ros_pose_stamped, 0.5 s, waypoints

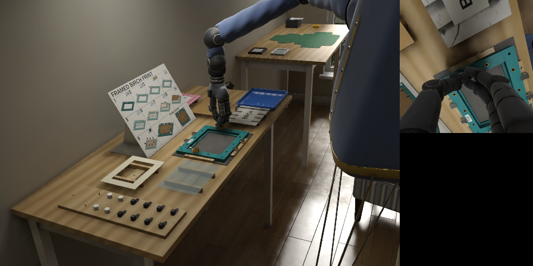R 608 -549 55, -1 1 -100, -75 67 1, 0, tips 0 -7 176, 15 5 177, -15 6 177. Base. Camera 228 1042 773, 26 -87 -43, -96 -26 -6
pose: {position: {x: 0.6084, y: -0.5487, z: 0.0554}, orientation: {x: 0.408, y: -0.913, z: -0.007, w: 0.001}}
gripper: {position: 0.0000}
thumb: {thumb_x: 0.0000, thumb_y: -0.0074, thumb_z: 0.1762}
index: {index_x: 0.0152, index_y: 0.0051, index_z: 0.1772}
middle: {middle_x: -0.0152, middle_y: 0.0063, middle_z: 0.1774}
base: {forward: 0.0000, left: 0.0000, turn_left: 0.000}

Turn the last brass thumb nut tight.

pose: {position: {x: 0.6043, y: -0.5509, z: 0.0525}, orientation: {x: -0.061, y: -0.998, z: -0.003, w: 0.003}}
gripper: {position: 0.0003}
thumb: {thumb_x: 0.0000, thumb_y: -0.0053, thumb_z: 0.1752}
index: {index_x: 0.0152, index_y: 0.0045, index_z: 0.1773}
middle: {middle_x: -0.0152, middle_y: 0.0054, middle_z: 0.1776}
